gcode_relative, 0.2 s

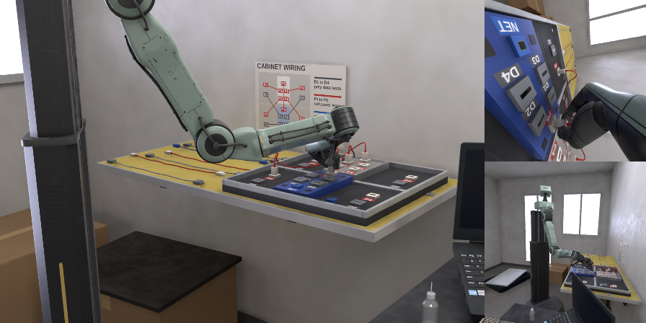R 639 193 80, 52 48 -71, -61 79 9, 2, tips 18 43 148, 21 73 150, 8 54 76, -13 52 68. Base. Camera 111 -1481 531, 15 96 -24, 99 -16 -2

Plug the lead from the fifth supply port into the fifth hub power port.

G91 G1 X0.4 Y0.5 Z-5.6 A0.4 B0.5 C-0.4 S0.0
